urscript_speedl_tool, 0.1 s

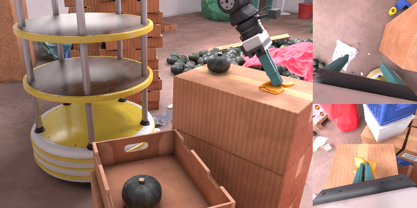R 344 299 822, 49 83 -27, -48 -1 -88, 5. L 422 198 1267, 0 100 0, -69 0 -73, 110. Camera 898, 0 41 91, 100 0 0

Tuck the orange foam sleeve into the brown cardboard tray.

speedl(in_tool([0.091, 0.003, -0.140, 0.00, 0.00, 0.00]), a=5) # right
rq_move(240) # right
speedl(in_tool([0.000, 0.000, 0.000, 0.00, 0.00, 0.00]), a=5) # left
rq_move(0) # left
